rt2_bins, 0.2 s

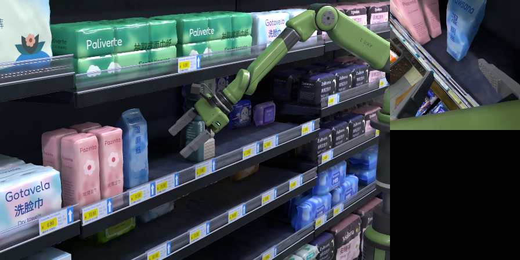R 401 535 126, 57 46 -68, 78 -55 29, 104. Camera -641 1851 572, 58 -78 -24, -80 -60 1

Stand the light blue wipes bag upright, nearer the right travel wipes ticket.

0 144 140 125 152 150 104 0
